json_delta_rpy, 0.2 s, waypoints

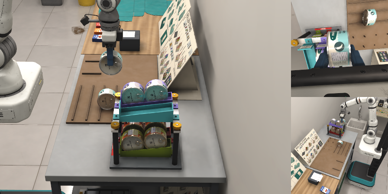R 493 -70 334, -1 1 -100, 0 100 1, 43. Base. Camera 616 -1439 1044, 0 84 -54, 100 0 1

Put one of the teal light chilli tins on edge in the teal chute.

{"arm": {"position": {"x": 28.2, "y": -46.0, "z": 7.5}, "rotation": {"roll": -0.2, "pitch": -0.2, "yaw": -0.1}, "grip": 0.34}}
